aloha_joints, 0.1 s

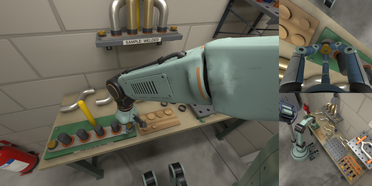R joints -31 -4 115 -9 56 -59, 349 182 806, 0 1 -100, -7 100 0, 23, tips 0 -19 146, 18 10 146, -16 9 146. Torso joints 9. Base. Head -14 45. Camera 104 190 1259, 69 -18 -70, -25 -97 0
[-0.544, -0.062, 2.008, -0.149, 0.984, -1.025, 0.16, 0.000, -0.019, 0.146, 0.018, 0.010, 0.146, -0.016, 0.009, 0.146, 0.009, 0.000, 0.000, 0.000, -0.251, 0.779]

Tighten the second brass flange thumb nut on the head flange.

[-0.548, -0.062, 2.005, -0.151, 0.987, -0.833, 0.13, 0.000, 0.011, 0.127, -0.018, -0.009, 0.118, 0.018, -0.012, 0.117, 0.009, 0.000, 0.000, 0.000, -0.251, 0.779]
